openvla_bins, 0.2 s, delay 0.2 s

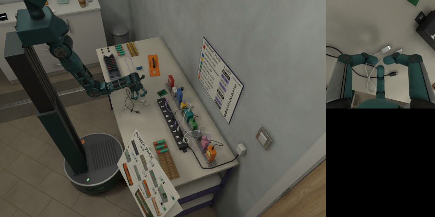R -172 -85 1692, 16 64 75, 42 64 -64, 16, tips 0 -17 136, 14 8 136, -14 8 136. Base. Camera 1298, 1 -64 -77

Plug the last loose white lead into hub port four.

135 137 140 128 135 137 28 128 128 128 128 128 128 128 128 128 128 128 128
